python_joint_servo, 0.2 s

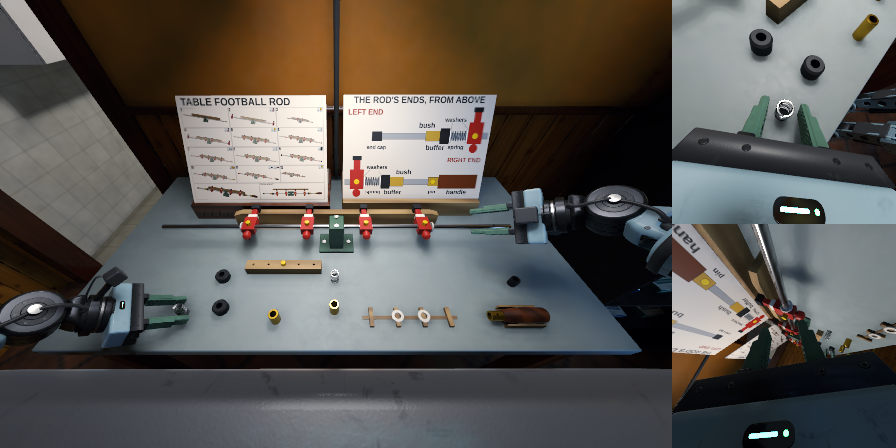R joints 91 78 -93 100 -45 40 69, 492 -341 1041, 43 70 -57, -80 1 -60, 38. L joints 96 95 -120 120 -58 28 -70, 327 356 921, 36 -61 -70, -87 -50 0, 41. Torso joints 503. Base. Head 0 46. Camera 114 0 1428, 69 0 -72, 0 -100 0
right.servo_j([1.585, 1.365, -1.615, 1.742, -0.784, 0.692, 1.203])
right.gripper.move(0.038)
left.servo_j([1.670, 1.663, -2.087, 2.086, -1.016, 0.490, -1.218])
left.gripper.move(0.041)
torso.move(0.503)
base.move(0.000, 0.000, 0.000)
head.move(-0.001, 0.807)

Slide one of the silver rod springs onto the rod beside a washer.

left.servo_j([1.670, 1.662, -2.087, 2.085, -1.015, 0.490, -1.220])
left.gripper.move(0.001)
